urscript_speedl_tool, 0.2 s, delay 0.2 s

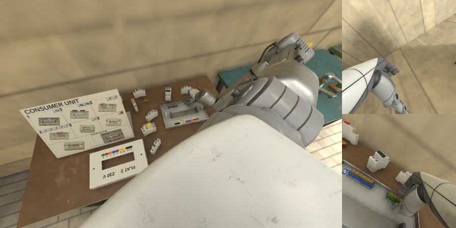R 128 734 547, -5 100 8, -21 -8 97, 5, tips 16 35 134, 18 64 135, 7 49 68, -11 47 60. L -616 87 -200, -19 -7 98, 98 -7 19, 104, tips 9 10 133, 25 -112 135, 6 -113 135, -11 -113 131. Base. Head -43 58. Camera 758, 0 85 52, 100 0 0

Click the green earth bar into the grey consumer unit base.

speedl(in_tool([0.003, 0.005, -0.081, 0.00, 0.00, 0.00]), a=5) # right
rq_move(237) # right
set_thumb([0.000, 0.000, 0.000]) # right
set_index([0.000, 0.000, 0.000]) # right
set_middle([0.000, 0.000, 0.000]) # right
set_ring([0.000, 0.000, 0.000]) # right
speedl(in_tool([0.000, 0.000, 0.000, 0.00, 0.00, 0.00]), a=5) # left
rq_move(0) # left
set_thumb([0.000, 0.000, 0.000]) # left
set_index([0.000, 0.000, 0.000]) # left
set_middle([0.000, 0.000, 0.000]) # left
set_ring([0.000, 0.000, 0.000]) # left
set_base([0.000, 0.000, 0.00])
set_head([0.00, 0.00])
